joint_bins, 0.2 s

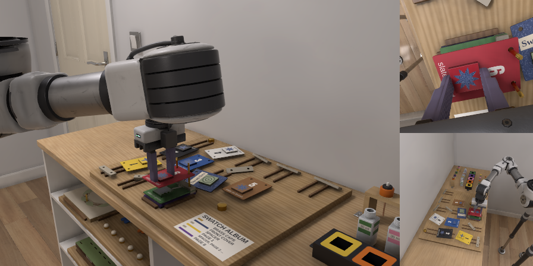R joints 71 100 -93 139 -86 81 -22, 555 -7 85, 0 0 -100, 100 1 0, 37. Torso joints 645. Base. Camera 127 -674 448, 60 73 -32, 77 -64 -2

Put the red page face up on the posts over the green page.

126 124 117 127 117 124 130 63 128 128 128 128
